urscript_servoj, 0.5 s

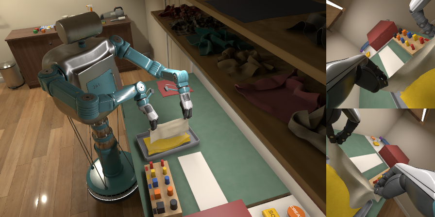R joints 90 13 -100 97 50 -93 112, 504 -44 207, 0 1 -100, 90 -43 -1, 0, tips 15 39 124, 22 49 125, 5 48 125. L joints 59 17 -39 72 47 -73 -7, 616 112 208, 0 0 -100, -79 61 0, 0, tips 16 -35 124, 22 -49 125, 5 -46 125. Torso joints 366. Base. Camera 1078 -780 1033, -45 66 -60, 85 53 -6
servoj([1.5701, 0.2332, -1.7425, 1.6902, 0.8669, -1.6250, 1.9580]) # right
rq_move(255) # right
set_thumb([0.015, 0.039, 0.124]) # right
set_index([0.022, 0.049, 0.125]) # right
set_middle([0.005, 0.048, 0.125]) # right
servoj([1.0297, 0.2940, -0.6810, 1.2603, 0.8252, -1.2662, -0.1195]) # left
rq_move(255) # left
set_thumb([0.016, -0.035, 0.124]) # left
set_index([0.022, -0.049, 0.125]) # left
set_middle([0.005, -0.046, 0.125]) # left
set_torso([0.366])
set_base([0.000, 0.000, 0.0000])

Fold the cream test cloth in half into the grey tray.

servoj([1.5704, 0.2328, -1.7430, 1.6899, 0.8671, -1.6264, 1.9580]) # right
set_thumb([0.018, 0.065, 0.112]) # right
set_index([0.019, 0.030, 0.116]) # right
set_middle([0.005, 0.040, 0.120]) # right
servoj([1.0287, 0.2946, -0.6798, 1.2606, 0.8264, -1.2645, -0.1215]) # left
set_thumb([0.018, -0.060, 0.114]) # left
set_index([0.019, -0.031, 0.116]) # left
set_middle([0.005, -0.038, 0.120]) # left
set_base([0.001, -0.002, -0.0060])
